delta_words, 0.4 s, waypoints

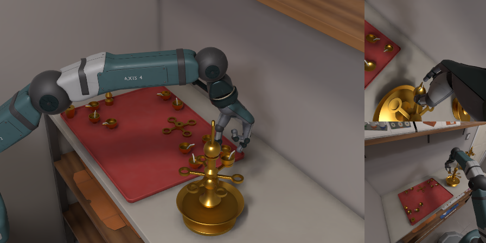R 118 761 1040, -21 96 -21, 91 27 32, 27, tips 15 18 124, 15 76 125, 6 43 73. Base. Camera 930, 0 55 83, 100 0 0

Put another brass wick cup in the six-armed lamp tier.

R left 55 down 54 away 126 ccw 14 tipright 2 open 2t500499500i500501500m500500501 B500500500
